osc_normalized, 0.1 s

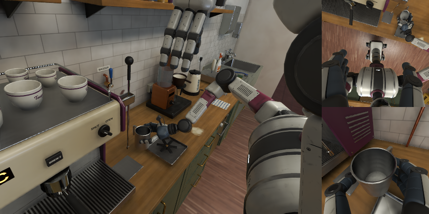R 619 -226 127, 84 34 -42, 37 -93 0, 76, tips 0 -49 145, 23 46 147, 0 45 147, -23 45 147. L 388 42 676, 0 0 -100, 0 -100 0, 126, tips 0 76 145, 23 -74 147, 0 -74 147, -23 -74 147. Camera 276 436 774, 32 -79 -52, -90 -43 11

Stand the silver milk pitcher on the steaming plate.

[0.000, 0.040, -0.001, -0.002, -0.001, 0.026, 0.02, 0.000, 0.000, 0.000, 0.000, 0.000, 0.000, 0.000, 0.000, 0.000, 0.000, 0.000, 0.000, 0.000, 0.000, 0.000, 0.000, 0.000, 0.000, -1.00, 0.000, 0.000, 0.000, 0.000, 0.000, 0.000, 0.000, 0.000, 0.000, 0.000, 0.000, 0.000]
